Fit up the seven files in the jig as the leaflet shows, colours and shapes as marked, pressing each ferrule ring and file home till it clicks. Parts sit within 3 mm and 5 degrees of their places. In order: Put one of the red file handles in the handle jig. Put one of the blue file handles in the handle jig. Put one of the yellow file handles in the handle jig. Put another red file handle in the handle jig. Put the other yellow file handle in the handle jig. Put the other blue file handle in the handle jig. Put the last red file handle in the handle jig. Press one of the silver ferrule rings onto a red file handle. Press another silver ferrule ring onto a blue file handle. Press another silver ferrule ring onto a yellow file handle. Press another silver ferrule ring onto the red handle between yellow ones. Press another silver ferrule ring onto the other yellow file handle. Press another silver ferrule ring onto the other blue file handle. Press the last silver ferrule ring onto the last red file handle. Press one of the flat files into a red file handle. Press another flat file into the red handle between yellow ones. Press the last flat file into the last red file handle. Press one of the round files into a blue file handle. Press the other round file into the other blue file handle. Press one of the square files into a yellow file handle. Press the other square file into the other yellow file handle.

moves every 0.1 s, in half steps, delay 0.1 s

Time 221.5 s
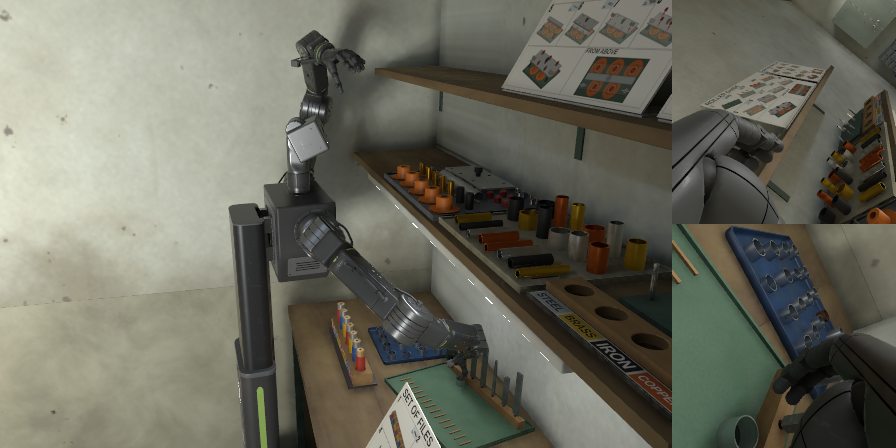C519 R588741613523596517462493592045t512510604i520568605m506568605r491534556l482533550e539663545 L508532631542580457462559571080t513510603i518411604m503410605r489410602l476412586e482561723

R504546506i500495500m500495500
R504544504498500500500t500504500i500495500m500495500
R502532504t500503500i500495500m500495500
R500520502t500504500i500495500m500495500
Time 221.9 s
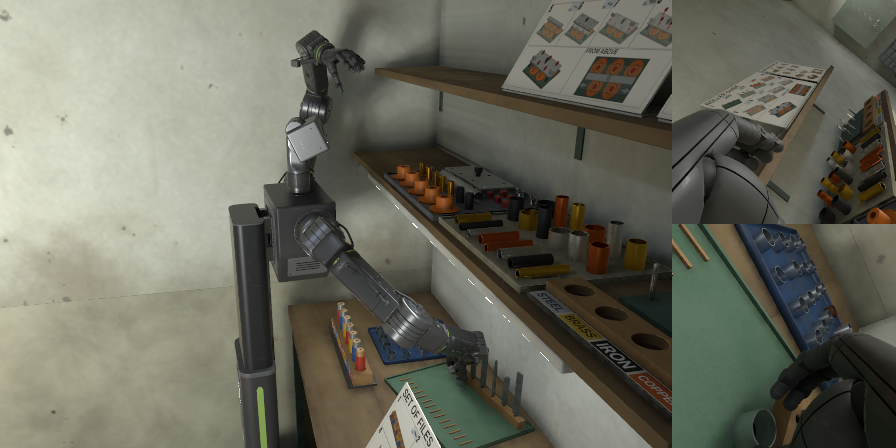C519 R589747614523596517462493592033t513516604i520562605m505562605r491534556l482533550e540667549 L508532631542580457462559571080t513510603i518411604m503410605r489410602l476412586e482561723

Ri500495500m500495500
R498502502t500504500i500495500m500495500
Rt500504500i500495500m500495500
Rt500499500i500495500m500501500
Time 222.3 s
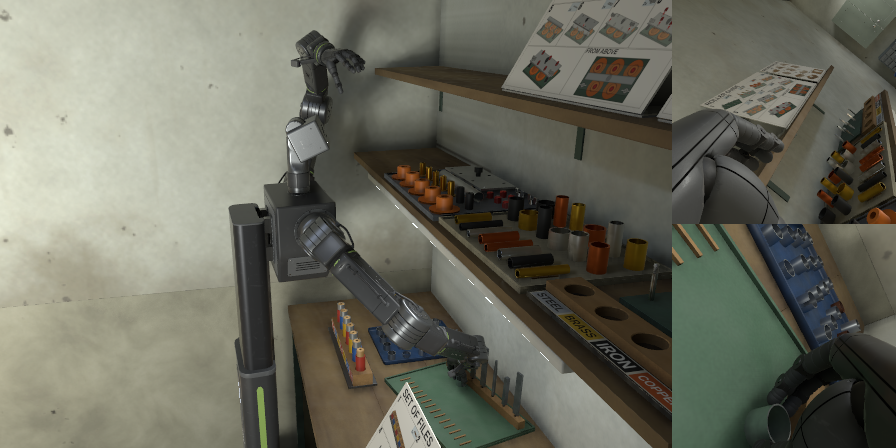C519 R589750614523596516462493592023t513519604i520555605m505556605r491534556l482533550e540669551 L508532631542580457462559571080t513510603i518411604m503410605r489410602l476412586e482561723

Rt500502500i500499500m500499500
Rt501508498i500499499m500497498r500500499l500500499
R490488500500496500500t501507499m500497499r500500497l500500498e504488494
R476470500500490498500i500498499m500497499
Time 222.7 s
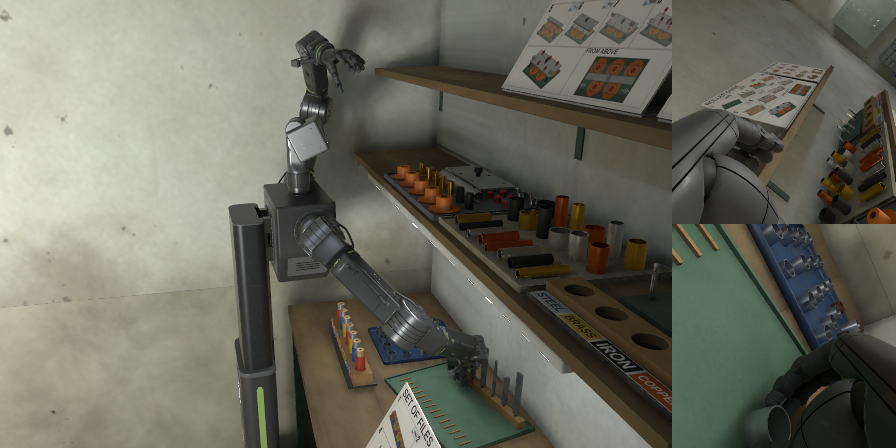C519 R589750614523596516462493592022t513519604i520554605m506555605r491533555l482533550e540669551 L508532631542580457462559571080t513510603i518411604m503410605r489410602l476412586e482561723

R448454500500480498500t500506499i499497499m500496499r500500497l500500498
R414448498500468496500t500507499i499496499l500500498
R386450496500460496500t500508499m499495499r500501498
R372454496500456496500t501509498r500501498l501501498
